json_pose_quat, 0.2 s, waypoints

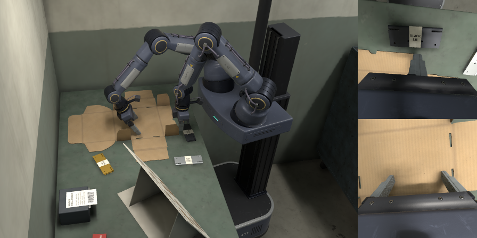R 495 -149 19, -47 9 -88, 21 98 -1, 109. L 317 -18 46, 0 0 -100, 21 98 0, 0. Base. Camera 977 1318 1307, -34 -70 -63, -91 41 4
{"right": {"position": [0.495, -0.149, 0.019], "rotation": [0.244, -0.105, -0.964, -0.019], "gripper": 0.109}, "left": {"position": [0.317, -0.018, 0.046], "rotation": [0.001, 0.107, 0.994, 0.002], "gripper": 0.000}, "base": [0.000, 0.000, 0.000]}

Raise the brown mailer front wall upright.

{"right": {"position": [0.495, -0.149, 0.009], "rotation": [0.242, -0.111, -0.964, -0.006]}, "left": {"position": [0.325, -0.020, 0.057], "rotation": [-0.005, 0.107, 0.994, 0.002]}}
